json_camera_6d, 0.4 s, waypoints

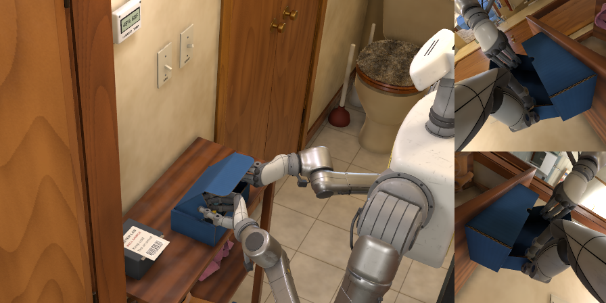R 24 47 2037, -87 -24 43, -49 49 -72, 0, tips 16 38 134, 23 51 134, 7 53 135, -11 57 130. L -58 145 1906, -91 -18 37, -40 59 -70, 0, tips 16 -36 134, 23 -50 134, 7 -52 136, -11 -56 130. Base. Camera 1426, 5 -78 -62
{"right": {"position": [0.024, 0.047, 2.037], "rotation": [0.041, 0.839, 0.542, -0.493, 0.489, -0.720], "gripper": 0.000, "thumb": [0.016, 0.038, 0.134], "index": [0.023, 0.051, 0.134], "middle": [0.007, 0.053, 0.135], "ring": [-0.011, 0.057, 0.130]}, "left": {"position": [-0.058, 0.145, 1.906], "rotation": [0.088, 0.787, 0.610, -0.403, 0.588, -0.701], "gripper": 0.000, "thumb": [0.016, -0.036, 0.134], "index": [0.023, -0.050, 0.134], "middle": [0.007, -0.052, 0.136], "ring": [-0.011, -0.056, 0.130]}, "base": [0.000, 0.000, 0.000]}

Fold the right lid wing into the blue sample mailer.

{"right": {"position": [0.024, 0.047, 2.039], "rotation": [0.043, 0.839, 0.543, -0.495, 0.490, -0.718], "gripper": 0.000, "thumb": [0.013, 0.054, 0.128], "index": [0.022, 0.042, 0.130], "middle": [0.006, 0.046, 0.131], "ring": [-0.011, 0.056, 0.130]}, "left": {"position": [-0.057, 0.147, 1.905], "rotation": [0.088, 0.788, 0.609, -0.401, 0.587, -0.703], "gripper": 0.001, "thumb": [0.016, -0.034, 0.135], "index": [0.024, -0.052, 0.134], "middle": [0.007, -0.052, 0.136], "ring": [-0.011, -0.058, 0.130]}, "base": [0.000, 0.000, 0.000]}
